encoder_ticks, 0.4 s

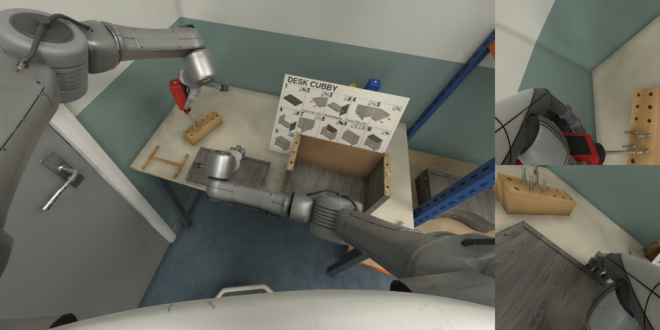R joints 34 6 -64 72 -3 -80 92, 610 18 806, -2 1 -100, 94 -35 -3, 104, tips 6 -37 116, 25 137 117, 7 136 118, -12 136 115. L joints 87 26 -101 53 -122 65 -119, 793 155 1013, -3 42 -90, -99 -12 -2, 35, tips 14 -24 134, 25 -74 135, 7 -76 136, -11 -76 131. Torso joints 881. Base. Head -5 56. Camera 128 -6 1568, 55 -5 -83, -9 -100 0
2433,2115,1317,2863,2010,1143,3090,104,6,-37,116,25,137,117,7,136,118,-12,136,115,3038,2341,894,2656,661,2782,695,35,14,-24,134,25,-74,135,7,-76,136,-11,-76,131,881,0,0,2048,1990,2684

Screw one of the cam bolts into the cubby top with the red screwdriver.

2430,2116,1313,2859,2002,1148,3096,104,4,-33,119,25,135,118,7,136,118,-12,134,116,3054,2336,897,2647,678,2805,666,20,19,-83,101,21,-40,120,5,-56,128,-11,-67,129,881,0,0,2048,1990,2684
